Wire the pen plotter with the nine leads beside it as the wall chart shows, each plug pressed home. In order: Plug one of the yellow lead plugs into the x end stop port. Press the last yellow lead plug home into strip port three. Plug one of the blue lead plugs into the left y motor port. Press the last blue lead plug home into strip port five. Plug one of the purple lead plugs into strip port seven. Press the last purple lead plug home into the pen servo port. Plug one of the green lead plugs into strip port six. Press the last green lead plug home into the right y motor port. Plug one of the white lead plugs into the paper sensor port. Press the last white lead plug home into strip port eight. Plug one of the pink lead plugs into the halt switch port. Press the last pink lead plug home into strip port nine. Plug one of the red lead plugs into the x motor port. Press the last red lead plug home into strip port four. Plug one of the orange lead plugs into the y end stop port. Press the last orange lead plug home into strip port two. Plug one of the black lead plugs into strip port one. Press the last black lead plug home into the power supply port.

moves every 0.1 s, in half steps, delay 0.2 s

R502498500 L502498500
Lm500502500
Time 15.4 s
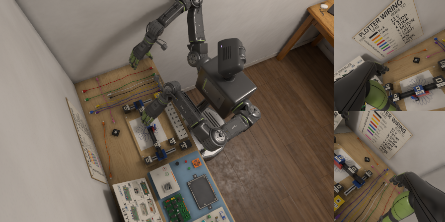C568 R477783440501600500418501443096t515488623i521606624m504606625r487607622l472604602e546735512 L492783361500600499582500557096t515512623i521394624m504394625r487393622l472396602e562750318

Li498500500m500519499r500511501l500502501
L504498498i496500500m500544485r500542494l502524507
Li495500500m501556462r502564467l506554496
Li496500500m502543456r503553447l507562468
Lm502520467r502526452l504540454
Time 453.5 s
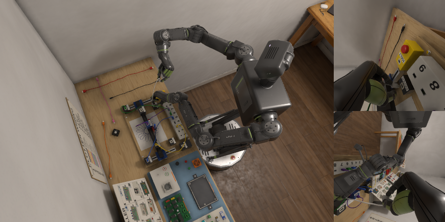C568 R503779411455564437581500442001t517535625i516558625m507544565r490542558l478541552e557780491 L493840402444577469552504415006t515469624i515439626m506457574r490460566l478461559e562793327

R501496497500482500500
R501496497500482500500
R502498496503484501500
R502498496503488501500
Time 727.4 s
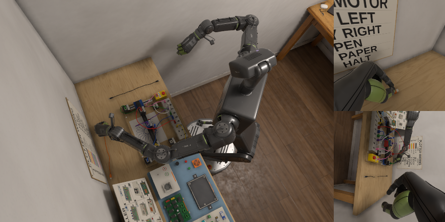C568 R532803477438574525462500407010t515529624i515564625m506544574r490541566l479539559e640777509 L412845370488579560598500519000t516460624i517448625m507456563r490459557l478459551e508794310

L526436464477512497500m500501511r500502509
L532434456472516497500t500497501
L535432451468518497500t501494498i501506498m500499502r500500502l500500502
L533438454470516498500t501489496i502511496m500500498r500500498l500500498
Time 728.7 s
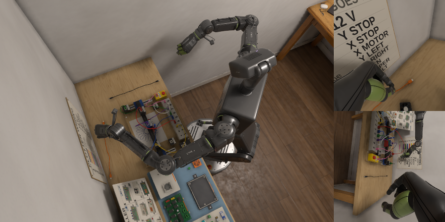C568 R532803477438574525462500407010t515529624i515564625m506544574r490541566l479539559e640777509 L423823355499594533600500502000t515460624i517449625m506457569r490459561l478460555e510779294

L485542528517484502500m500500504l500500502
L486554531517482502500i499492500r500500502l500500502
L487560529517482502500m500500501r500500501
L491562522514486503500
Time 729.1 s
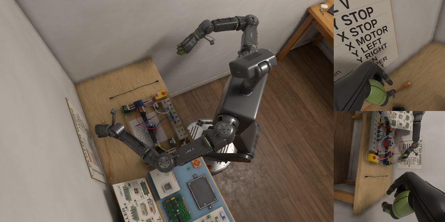C568 R532803477438574525462500407010t515529624i515564625m506544574r490541566l479539559e640777509 L420830360495591541599500511006t515469624i516438625m506457573r490460565l478460557e509783298

L494558515510490503500l501501501
L498548508505494503500
L500536504
L502520501
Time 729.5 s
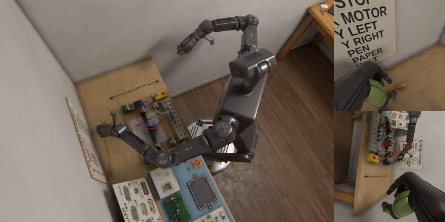C568 R532803477438574525462500407010t515529624i515564625m506544574r490541566l479539559e640777509 L417843366489586549598500521011t515472624i515435626m506457574r490460566l478460559e509791304

L501504498500498500500t500499500
hold
hold
L497500505500502500500
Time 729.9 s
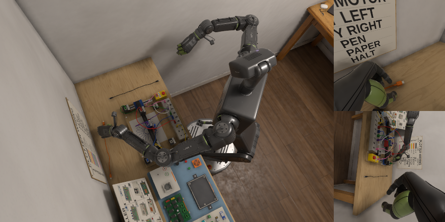C568 R532803477438574525462500407010t515529624i515564625m506544574r490541566l479539559e640777509 L416849367488586550597500523011t515472624i515435626m506457574r490460566l479461559e509794306

L493504510500504500500
L488508514500504500500
L484512517500504500500
L485514515
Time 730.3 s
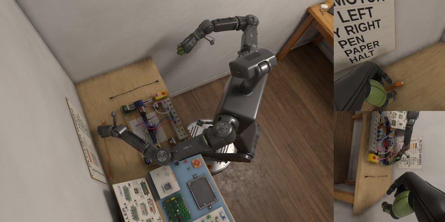C568 R532803477438574525462500407010t515529624i515564625m506544574r490541566l479539559e640777509 L416849368489586550598500522010t515471624i515435626m506457574r490460566l479461559e509794308

L489514512499502502500
L495514509
L499512506500502500500
L499506502
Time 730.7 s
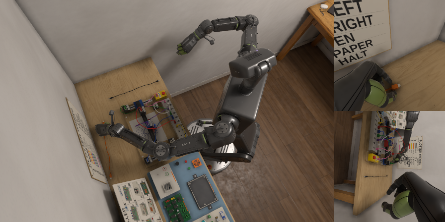C568 R532803477438574525462500407010t515529624i515564625m506544574r490541566l479539559e640777509 L412853371490586550598500519010t515471624i515435626m506457574r490460566l479461559e507795315

hold
L503500499
L503500499
hold
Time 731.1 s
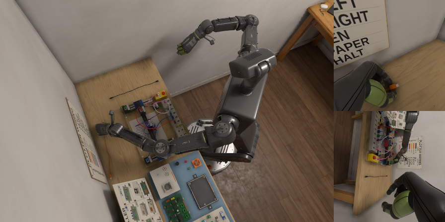C568 R532803477438574525462500407010t515529624i515564625m506544574r490541566l479539559e640777509 L412854372490586550598500519010t515471624i515435626m506457574r490460566l479461559e507796318

L501502498500500496500
L501502498502500492500i499500500
L501504498503500490500
L501504498501500489500
Li499500499
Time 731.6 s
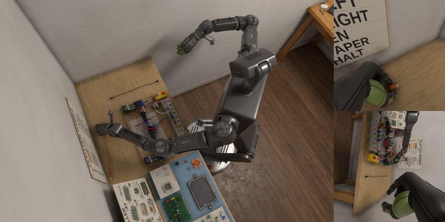C568 R532803477438574525462500407010t515529624i515564625m506544574r490541566l479539559e640777509 L411854372493586551598497519010t515471624i515435626m506457574r490460566l479461559e507796320

hold
L505506498
L505506498501500498500t500496500i500502500
Li500501501
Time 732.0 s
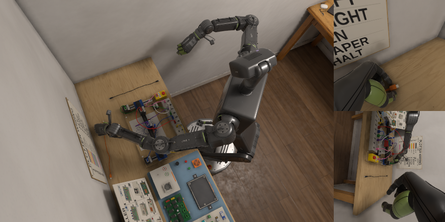C568 R532804477438574525462500407010t515529624i515564625m506544574r490541566l479539559e640777509 L411854372496586552598493518010t515471624i515436625m506457574r490460566l479461559e506795322

Lt500496500
Lt500496500i500502500
Lt500496500i500504500
hold
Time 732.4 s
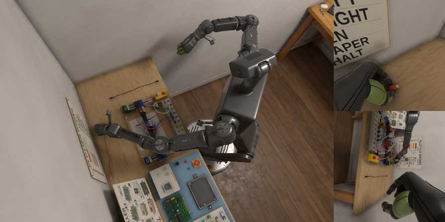C568 R532803477438574525462500407010t515529624i515564625m506544574r490541566l479539559e640777509 L411854372496585552598493518006t515467624i515436625m506457574r490460566l479461559e506795323

Lt500496500i500504500
Lt500496500i501505500
Lt500500499i500502500
Lt500495498i501507498m500500499r500500499l500500499
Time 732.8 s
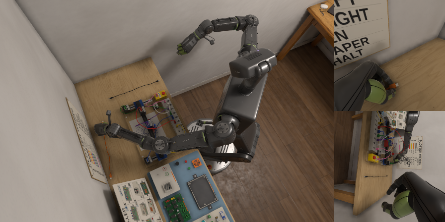C568 R532803477438574525462500407010t515529624i515564625m506544574r490541566l479539559e640777509 L411854372496585552598493519001t515464624i516438626m506457574r490460566l479461559e506795323

Lt501490496i502513495m500500497r500500497l500500497
Lt501486495i502515494
Li502513495m500500497r500500497
Lm500500497r500500497l501499498
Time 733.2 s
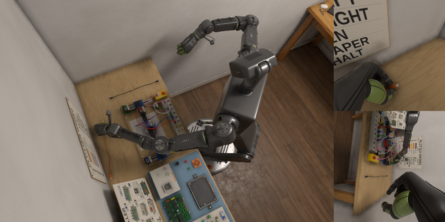C568 R532803477438574525462500407010t515529624i515564625m506544574r490541566l479539559e640777509 L411854372496585552598493518000t515463624i516441625m506456573r490460565l479461558e506795323

L505504498m500500497r500500497l501499498
Lt502487496m500500497r500500497l501499498
Lm500500497r500500497l500500498
L505502498
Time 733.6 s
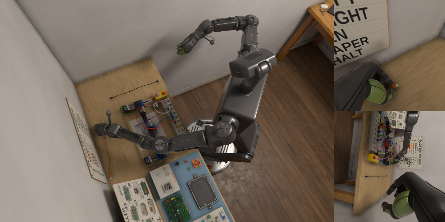C568 R532803477438574525462500407010t515529624i515564625m506544574r490541566l479539559e640777509 L411854372496585552598493518000t515462624i516441625m506456569r490460561l479460555e506795323

L505496498m500500497r500499497l500500498
L505490498
L503482499t501489496i501511496m500500497l500499498
L501482498t501494498i500507498m500499498r499499499e496486495
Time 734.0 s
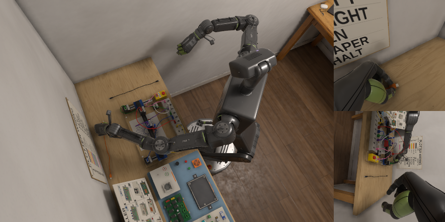C568 R532804477438574525462500407010t515529624i515564625m506544574r490541566l479539559e640777509 L412854372497585552598492518000t515462624i516441625m507456566r491460558l479460553e506795322

L503488499t501495499i500505499r499498500
Lm500499500l500500501
Lt501494498m500500501
Li501506498
